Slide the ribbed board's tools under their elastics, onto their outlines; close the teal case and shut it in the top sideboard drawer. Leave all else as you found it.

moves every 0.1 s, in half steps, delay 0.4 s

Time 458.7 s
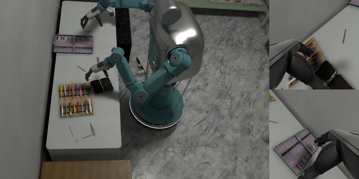C554 R473814588500600500403500475096t515488623i521606624m504606625e508811651 L488834502500600500597500525096t515512623i521394624m504394625e554839482

hold
Rm500498500
Ri498500500m500481499
Ri496500500m500456485
Ri495500500m501444462
Rm502457456
Ri498500500m502480467
Rm501495486
Rm501498493
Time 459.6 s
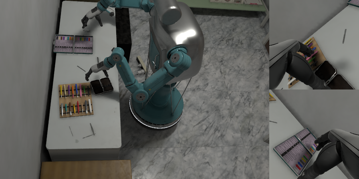C554 R473814588500600500403500475087t515488623i519605624m504574619e508811651 L488834502500600500597500525096t515512623i521394624m504394625e554839482

Ri499499500m500500495
R500494500t500506501i499494501 L514500482e511496468
R500484500t500511501i500489501e494484503 L536500453e531494431
R501484499t500512501i500486501e494482503 L554500429e549496417
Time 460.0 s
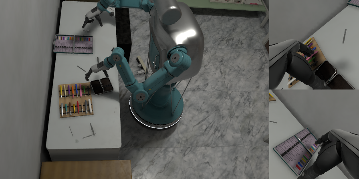C554 R473814588500600500403500475071t515488623i516605624m506544579e508811651 L488834502500600500597500525096t515512623i521394624m504394625e554839482

Rt500513500i500487500e497490503 L563500421e563494412
Rt500513500i500487500 L564500419e577480400
Rt500513500i500488500 L565500417e590464391
Rt500514500i500487500 L566500415e604450394
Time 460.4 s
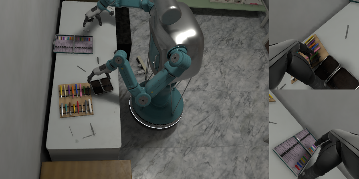C554 R473812588500600500403500475060t515496624i515596625m506544574e508809651 L493834496500600500597500525096t515512623i521394624m504394625e557838475

Rt500512500i500488500 L565502417e618434400
R500498500t500510500i500488500 L560500423e617434423
Rt500509500i500488500 L553500433e600450452
Rt500509500i500489500 L533500456e565472479
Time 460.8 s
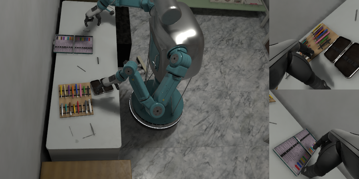C554 R473812588500600500403500475037t515511624i515580625m506544574e507808651 L508834478499600500597501525096t515512623i521394624m504394625e573834454

Rt500510500i500495500 L514500482
Rt500502500
Rt500501499i500497499m500500499
Rt500501500i500498500m500500501
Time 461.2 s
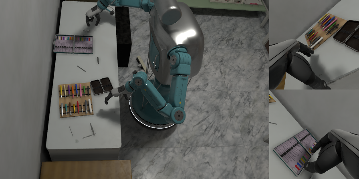C554 R473811588500600500403500475017t515523624i515566626m506543574e507808651 L520834463500600500597500525096t515512623i521394624m504394625e598821437

Rt500504500m500500501
R500492500m500500501 L500490500e500488497
R501474501t500501500i500498500e506486492 L501474499e504468496
R503458500t500501500m500500498e510472488 L503458500e509452498
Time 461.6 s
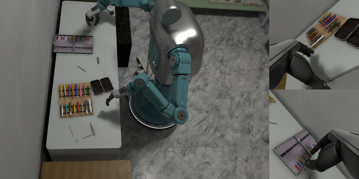C554 R473811588500600500403500475009t515528624i516561625m506543574e507808651 L521834462500600500597500525096t515512623i521394624m504394625e601820437

R503450500t500502500i500500499m500500499e512462489 L503450500e507444499
R500446500i500501500e510458488 L500446500e503444500
R500448500m500500501e510458491 L499450501500500500500e501448501
R499456499e512462492 L499456501e506454503
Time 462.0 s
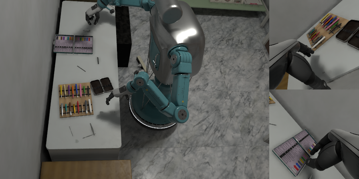C554 R473807588500600500403500475005t515531624i516560626m506543575e508806650 L521830462500600500597500525096t515512623i521394624m504394625e601817436

R497466500e514468495 L499464499e507458505
R497480500e516478496 L499478499e510464505
Re510494496 Le507480502
L500502500
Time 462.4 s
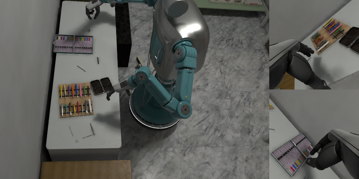C554 R474796588500600500403500475004t515533624i516560625m506544574e510797648 L521819462500600500597500525096t515512623i521394624m504394625e602805436

hold
R500498500
L500496500
B500501500
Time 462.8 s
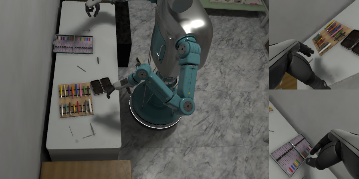C554 R473792588500600500403500475004t515533624i516560625m506544575e513792647 L521815462500600500597500525096t515512623i521394624m504394625e603797437

B502507498
B505516496
B509526493
B512534491
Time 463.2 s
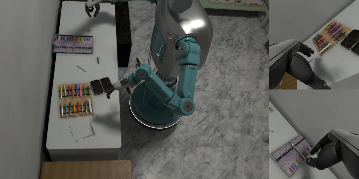C554 R473792588500600500403500475004t515533624i516560625m506544575e513792646 L521815462500600500597500525096t515512623i521394624m504394625e603798437

B514542489
B517549487
B519555486
B520559485
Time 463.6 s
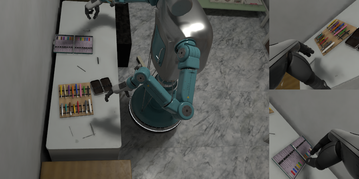C554 R473792582500600500403500476004t515533624i516560625m506544575e513792641 L519815454500600500597500523096t515512623i521394624m504394625e601798430

B521561484
B521561484
B521560484
B520558484
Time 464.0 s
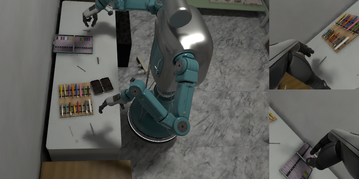C554 R471792563500600500402500480004t515533624i516560625m506544575e514792622 L512815434500600500598500519096t515512623i521394624m504394625e594798408

B518554485
B517549487
B515543489
B512535491
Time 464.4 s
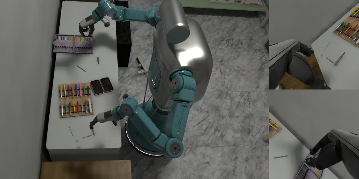C554 R469792541500600500401500486004t515533624i516560625m506544575e514792598 L502815410500600500599500514096t515512623i521394624m504394625e583798380

B508526493
B505517496
B503507498
hold
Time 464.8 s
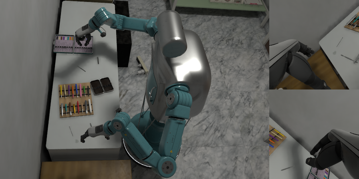C554 R466792524500600500401500489004t515533624i516560625m506544575e514792578 L494815392500600500599500510096t515512623i521394624m504394625e573798358

hold
hold
hold
hold
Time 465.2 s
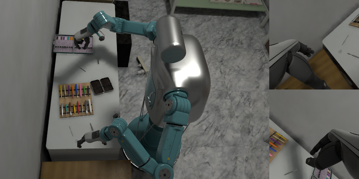C554 R465792520500600500400500491004t515533624i516560625m506544575e513792571 L492815387500600500600500509096t515512623i521394624m504394625e569797350

hold
R500500500
hold
hold
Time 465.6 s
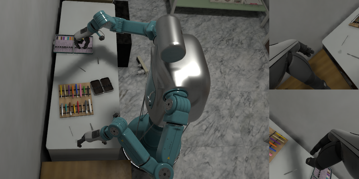C554 R465792520500600500400500491004t515533624i516560625m506544575e513792571 L492815388500600500600500509096t515512623i521394624m504394625e569797350

hold
R497512532e521492538
R494524565e546482577
R490532587e563482589
R490536596e569492578
R490538599e569498567
